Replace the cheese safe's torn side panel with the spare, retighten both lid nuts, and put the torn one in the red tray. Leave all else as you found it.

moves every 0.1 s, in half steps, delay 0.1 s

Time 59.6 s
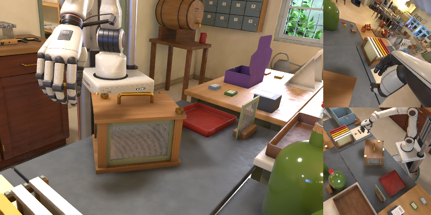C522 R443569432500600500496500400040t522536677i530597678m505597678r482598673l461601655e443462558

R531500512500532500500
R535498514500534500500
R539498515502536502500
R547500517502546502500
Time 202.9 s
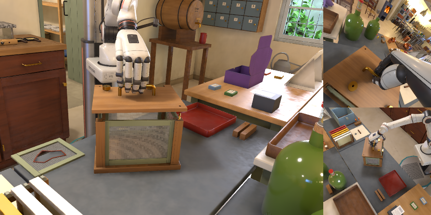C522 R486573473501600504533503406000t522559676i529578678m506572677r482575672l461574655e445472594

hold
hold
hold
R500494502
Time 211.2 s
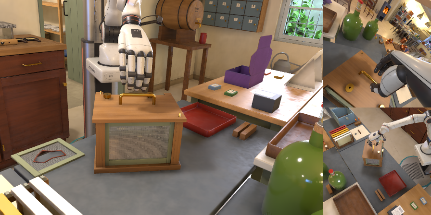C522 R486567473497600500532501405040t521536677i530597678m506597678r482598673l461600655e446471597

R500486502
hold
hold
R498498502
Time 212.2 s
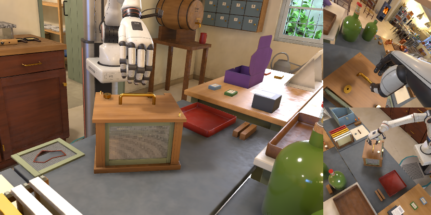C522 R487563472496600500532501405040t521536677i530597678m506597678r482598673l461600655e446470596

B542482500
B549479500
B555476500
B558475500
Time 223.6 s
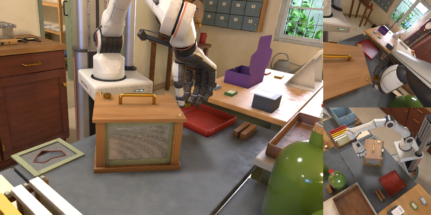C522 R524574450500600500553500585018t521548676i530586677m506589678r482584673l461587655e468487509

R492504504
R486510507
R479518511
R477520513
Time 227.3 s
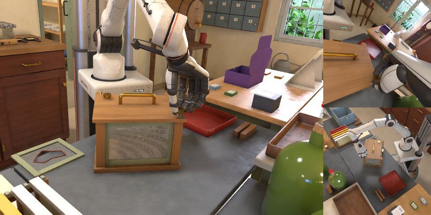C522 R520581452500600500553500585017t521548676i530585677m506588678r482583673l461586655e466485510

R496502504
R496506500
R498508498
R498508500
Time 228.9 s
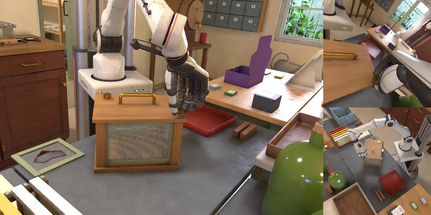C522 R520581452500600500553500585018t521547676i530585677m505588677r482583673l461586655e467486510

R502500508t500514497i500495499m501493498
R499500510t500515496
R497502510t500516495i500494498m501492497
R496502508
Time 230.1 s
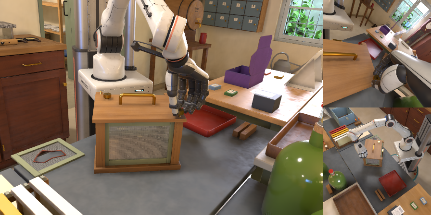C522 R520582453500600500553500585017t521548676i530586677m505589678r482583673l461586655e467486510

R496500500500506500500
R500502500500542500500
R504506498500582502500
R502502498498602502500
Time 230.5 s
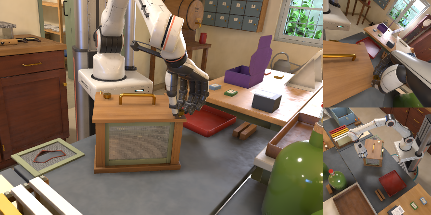C522 R520583453500600501563499578017t521549676i531586677m505589678r482583673l461586655e465484512

R500502498496604500500
R498502496496604498500
R498502498496598500500
R496502498496590500500
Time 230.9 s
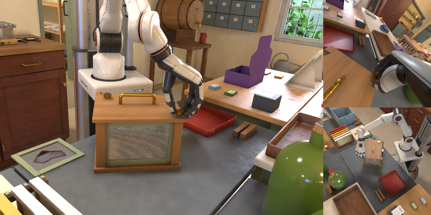C522 R521583454499600502599501512017t522549676i531586677m505588678r482583673l461586655e456471528

R496502500496580500500
R496502498496568502500
R494502498496556502500
R492502500498548502500
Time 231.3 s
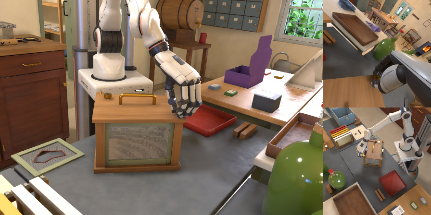C522 R522583453500600502588501452017t522549676i531586677m505588678r482583673l461586655e453465543

R492502500498540502500
R494502502498534502500
R494502502498530502500
R494502502500528502500
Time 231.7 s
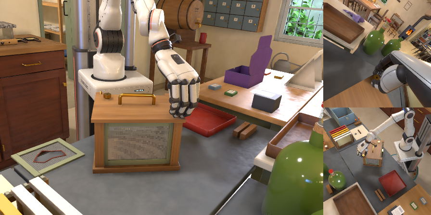C522 R522582453501600501569500427017t522549676i531586677m505589678r482583673l461586655e452463548

R494502502500526504500
R492502502500526504500
R492502502500526502500
R492502502500526502500t498513496
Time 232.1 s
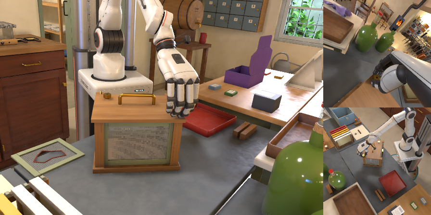C522 R522582453500600500553500415017t522549676i531586678m505589678r482583673l461586655e452463551

R492500504500528502500
R492500504500534502500
R492500502500542502500
R494500502500548504500
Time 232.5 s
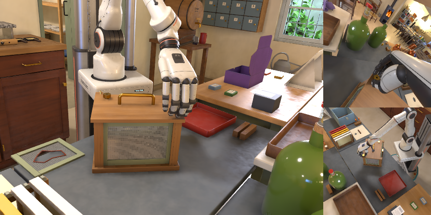C522 R522582453501600500533500406017t521549676i531586678m505589678r482583673l461586655e453463551

R494500502502564504500
R494498502502582502500
R496498504500592504500
R496500504500596504500
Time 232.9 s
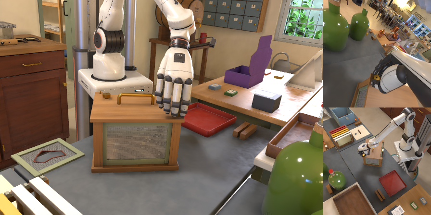C522 R522582452502600500486501401017t521549676i531586678m505589678r482583673l461586655e459465548

R498500502502598504500
R498500502502598504500
R498500504502602504500
R498500504504604502500
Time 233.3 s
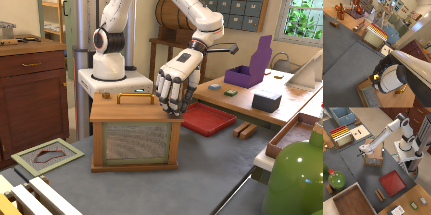C522 R522582452501600499422500437017t521549676i531586677m505589678r482583673l461586655e474472538

R498500502504604500500
R498500500504606500500
R500500500504604500500
R500500500502606500500
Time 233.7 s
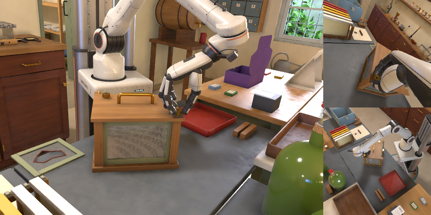C522 R521582452500600499401500512017t520549676i531586677m505589678r482583673l461586655e486486522

R500498502502606498500
R500498500502604498500
R498498500502602498500t500508498i499495499m501493498
R498496500502596496500t500501500i500499500m500499500
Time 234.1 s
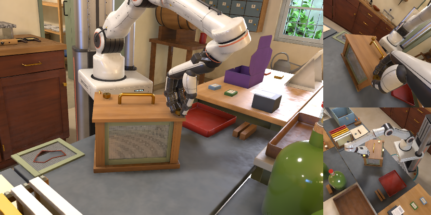C522 R521582452498600499440500580017t520549676i531586678m505590678r482583673l461586655e485498509

R500496500500576496500t500499500i500501500m500501500r500501500l500501500
R500496498500540496500t499498500r500502500l500502500
Rt499497500i500501499m500501499r500503500l500503500
Rt499497500i499500499m500502499r500503500l500503500
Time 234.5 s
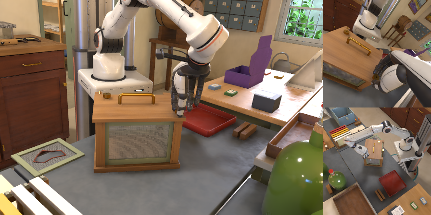C522 R521582452498600501491499600021t521548676i531590678m505592679r482584673l461587655e478497505

Rt500491500i499505499m500507499r500510500l500511500
Rt501489500i498509500m500508500r500512500l500513500
Ri498510500m500505500r500511500
Ri499505500m501500500
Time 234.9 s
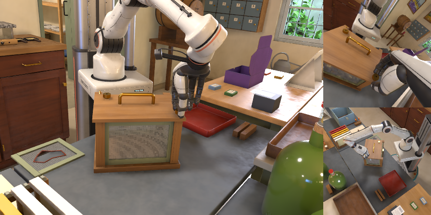C522 R521582452500600501492499600036t520540676i530596678m505598678r482593673l460597655e478496505

R498498504498482500500i500499500m500498500
R498496506498446500500
R500496508498416498500
R502498506500402500500i500499500
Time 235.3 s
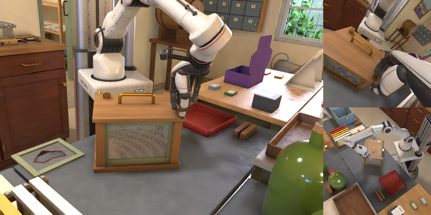C522 R521582452500600500473500596042t521535676i530599678m505598678r482599673l461602655e480497506

R502498504500400502500
R500498502498398502500
R498498502498398502500
R498498502498398502500
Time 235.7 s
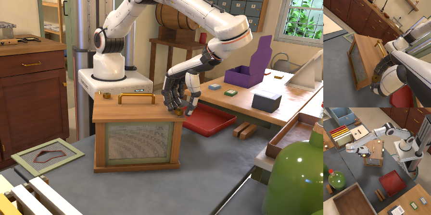C522 R521581453501600500415501552042t521535676i530598678m505598678r482599673l460602655e486492515

R500498502498396502500
R498496502498398500500
R498496502498398500500
R498496502498396500500
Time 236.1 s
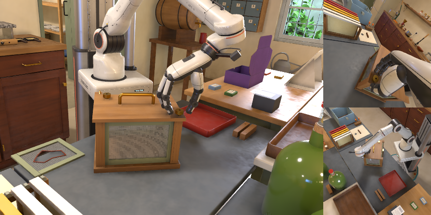C522 R522582453500600501402501478042t521535676i530598678m505598678r482599673l460602655e482480529

R498496502498398498500
R496494502496402498500
R496494502496402498500
R496496504498404498500
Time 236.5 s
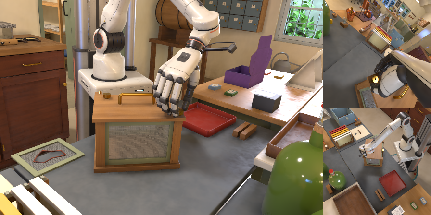C522 R522582453500600501446501416042t521535676i530598678m505598678r482599673l460602655e468468543

R496496504498406496500
R498496502498424496500
R498496502498442496500
R498496502500450496500
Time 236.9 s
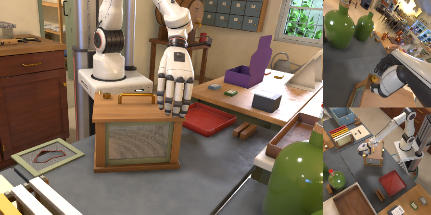C522 R522582453499600501510501400042t521535676i530598678m505598678r482599673l460602655e456464551

R496494500500460496500
R496496500498468498500
R498498500498470498500
R498498500500472496500
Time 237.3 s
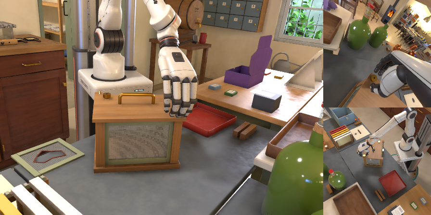C522 R521581454499600500541501409042t521535676i530598678m505598678r482599673l461602655e453463552

R498496500500474496500
R498496500500476498500
R500498500500476498500
R500498498500474498500
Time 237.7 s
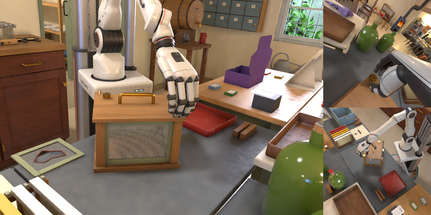C522 R521581454499600500558500419042t521535676i530598678m505598678r482599673l461602655e452463551

R498498500500470498500
R498498500500468498500
R498498500500462498500
R498496498500458498500
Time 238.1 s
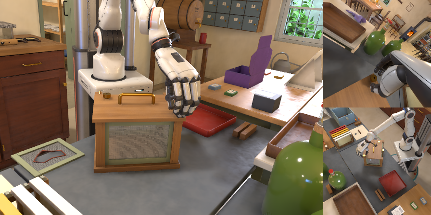C522 R521581453499600500575500434042t521535676i530598678m505598678r482599673l461602655e452463548

R498498500500450496500
R498498500500440496500
R498498498502432498500
R496500498502420500500
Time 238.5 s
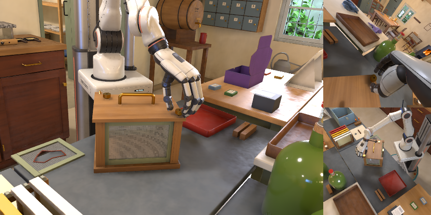C522 R521581453500600499594500467042t521535676i530598678m505598678r482599673l461602655e453465541

R496502500502410500500t500501500i500499500m500498500r500498500l500498500
R496502500502404498500i501500500m500499500r500496500l500496500
R498502500502400500500t501506499i500498499m500498499r500494500l500495500
R498504500504400502500t500503500i500497500m500496500r500496500
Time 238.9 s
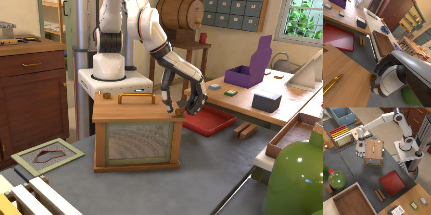C522 R521581453501600498594500533040t521536676i530598678m505597678r482597673l460600655e458473525

R498504500504402502500t500508500i500492500m500491500r500494500l501495500
R498504498504434502500t500509501i500491501m500489501r500494500l501495500
R498502500504476504500i500502500m500495500r500494500l500495500
Rt500504500m500496500r500495500l500496500
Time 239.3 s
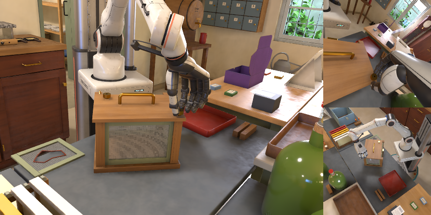C522 R521581452502600499554500584026t521544677i530594679m505588678r482590673l461594655e466485511

Rt500502499i500494499m500498499r500495500l500494500
Rt501508497i500488499m501497499l500495500
Rt501514495i499485497m501495498
Rt501514495
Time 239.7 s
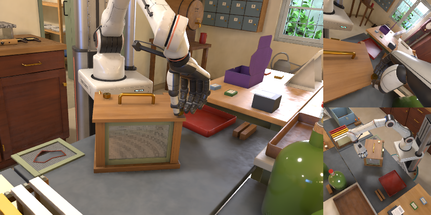C522 R521582452500600500553499585018t522550676i530593679m505585678r482583673l461587655e467486510

R494500502500516500500t501514496i499486496m500495498r500499500l500498500
R492500507500556502500t501513496
R491500511500590502500t502513496
R491500511500602500500
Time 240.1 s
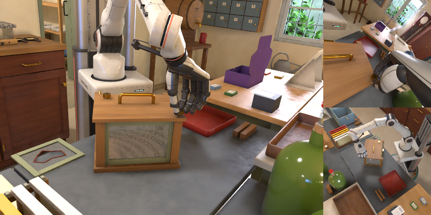C522 R521582453500600501568500574016t520551675i530592678m506584677r482582673l461585655e464482513

R493500510498602500500t505514495i499489497
R496500508498600500500
R498500508498596500500
R498500508498588500500
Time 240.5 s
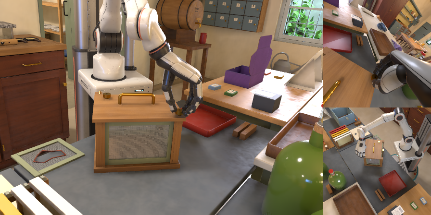C522 R520582454499600501600501507016t520550675i530591678m505584677r482582673l461584655e455470530

R498502508498578500500
R498502508498564500500
R498502506498554502500
R500502506498546502500
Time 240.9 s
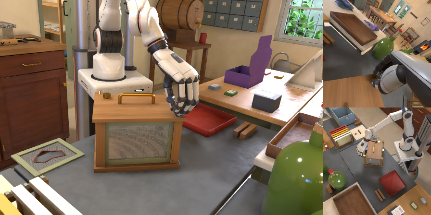C522 R520582454500600501586500450015t521550675i530591678m506583677r482582673l461584655e452464545

R500502506498538502500
R498502506498534502500
R498504504500530502500
R498504504500526502500
